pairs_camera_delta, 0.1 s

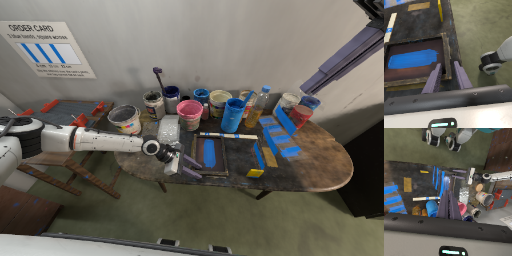R 259 -88 280, -39 60 70, -92 -33 -22, 2. L 28 197 583, 68 53 51, -6 73 -68, 36. Base. Head 6 47. Camera 589, 0 -68 -73

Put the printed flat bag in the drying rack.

R: position x=+0 y=+0 z=+0 grip=+4 | L: position x=+0 y=-18 z=-20 | base forward=+0 left=+0 turn_left=+0.0 | head pan=+0.2 tilt=-0.1
